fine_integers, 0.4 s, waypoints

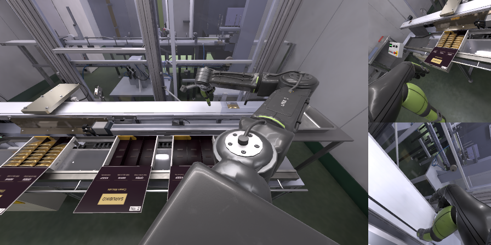R 286 -643 214, -28 -25 -92, 57 -82 5, 45, tips 15 6 124, 15 87 125, 6 44 74, -10 41 66, -21 39 60. L 449 253 360, 0 0 -100, -100 0 0, 96, tips 15 12 123, 21 -106 124, 4 -106 125, -13 -107 122, -28 -104 102. Base. Head -56 45. Camera 66 -69 622, 40 -59 -71, -83 -56 0
28633,-64250,21413,28044,8554,-5267,4484,1506,573,12443,1535,8746,12537,620,4368,7428,-966,4069,6606,-2119,3906,5960,44914,25251,36015,22197,-22215,-11,9600,1508,1200,12308,2107,-10566,12423,401,-10619,12530,-1250,-10691,12154,-2810,-10438,10221,0,0,0,-9761,7854

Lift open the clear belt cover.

27549,-68002,18913,24510,5594,-6777,4525,1497,505,12442,1536,8763,12537,622,4367,7405,-973,4071,6551,-2073,3883,5946,44909,25171,36038,22196,-22210,3,9600,1508,1201,12308,2107,-10565,12424,401,-10618,12530,-1251,-10691,12154,-2810,-10437,10222,-39,-26,0,-9731,7853
